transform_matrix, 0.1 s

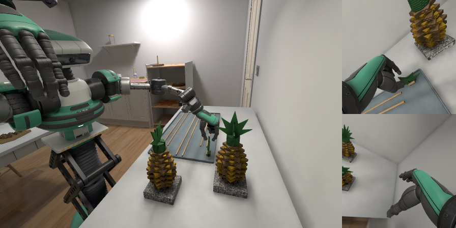R 548 -248 428, 0 0 -100, 100 0 0, 96, tips 15 -12 123, 21 106 124, 4 106 125, -13 107 122, -28 104 102. L 653 269 97, -1 1 -100, -97 -25 1, 8, tips 15 -31 124, 15 -64 125, 7 -44 74, -10 -40 66, -21 -39 60. Base. Camera 887 -351 468, -54 76 -35, 83 56 -7
right matrix: 0.000 1.000 0.003 0.548 1.000 0.000 0.000 -0.248 0.000 0.003 -1.000 0.428; gripper: 0.096; thumb: 0.015 -0.012 0.123; index: 0.021 0.106 0.124; middle: 0.004 0.106 0.125; ring: -0.013 0.107 0.122; little: -0.028 0.104 0.102
left matrix: 0.252 -0.968 -0.008 0.653 -0.968 -0.252 0.006 0.269 -0.007 0.006 -1.000 0.097; gripper: 0.008; thumb: 0.015 -0.031 0.124; index: 0.015 -0.064 0.125; middle: 0.007 -0.044 0.074; ring: -0.010 -0.040 0.066; little: -0.021 -0.039 0.060
base: 0.000 0.000 0.000

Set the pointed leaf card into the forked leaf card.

right matrix: 0.000 1.000 0.003 0.548 1.000 0.000 0.000 -0.248 0.000 0.003 -1.000 0.429
left matrix: 0.252 -0.968 -0.005 0.653 -0.968 -0.252 0.005 0.268 -0.006 0.004 -1.000 0.094; gripper: 0.003; thumb: 0.015 -0.035 0.124; index: 0.015 -0.060 0.125; middle: 0.007 -0.044 0.075
